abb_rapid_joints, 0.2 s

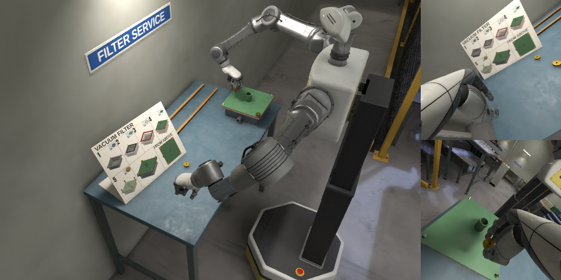R joints 86 46 -124 62 -42 85 15, 582 -288 157, 0 1 -100, -100 5 0, 19, tips 16 32 134, 26 67 136, 7 67 135, -11 46 60. L joints 27 108 -83 123 -13 -18 112, 422 503 174, 0 0 -100, -100 0 0, 9, tips 16 -33 134, 16 -69 135, 7 -47 80, -11 -44 71. Torso joints 857. Base. Camera -51 1210 1250, 34 -65 -68, -88 -47 0
T_ROB_R: MoveAbsJ [86.1,46.0,-124.4,61.8,-41.7,84.8,15.1], vmax, fine, tool0;
T_ROB_R: g_MoveTo 19.1;
T_ROB_R: Set_thumb [15.5,32.0,133.8];
T_ROB_R: Set_index [25.6,67.4,135.6];
T_ROB_R: Set_middle [6.6,67.2,135.0];
T_ROB_R: Set_ring [-10.7,46.3,60.1];
T_ROB_L: MoveAbsJ [26.9,108.3,-82.6,122.5,-13.0,-17.9,112.1], vmax, fine, tool0;
T_ROB_L: g_MoveTo 9.3;
T_ROB_L: Set_thumb [15.6,-32.5,134.0];
T_ROB_L: Set_index [16.4,-68.6,135.2];
T_ROB_L: Set_middle [6.7,-47.3,80.1];
T_ROB_L: Set_ring [-11.0,-43.5,71.2];
Set_torso [856.6];
Set_base [0.0,0.0,0.0];

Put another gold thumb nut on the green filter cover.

T_ROB_R: MoveAbsJ [84.3,47.5,-123.3,55.5,-49.5,89.6,3.3], vmax, fine, tool0;
T_ROB_R: g_MoveTo 4.2;
T_ROB_R: Set_thumb [16.1,52.1,127.2];
T_ROB_R: Set_index [23.7,56.1,132.0];
T_ROB_R: Set_middle [6.4,58.5,131.6];
T_ROB_R: Set_ring [-10.7,45.5,60.7];
T_ROB_L: MoveAbsJ [27.1,108.5,-82.7,122.8,-12.6,-17.9,111.7], vmax, fine, tool0;
T_ROB_L: g_MoveTo 9.2;
T_ROB_L: Set_thumb [15.4,-32.5,134.0];
T_ROB_L: Set_index [16.2,-69.4,135.0];
T_ROB_L: Set_middle [7.0,-47.6,80.0];
T_ROB_L: Set_ring [-11.0,-44.2,70.8];
Set_torso [854.8];
Set_base [0.1,0.2,0.0];
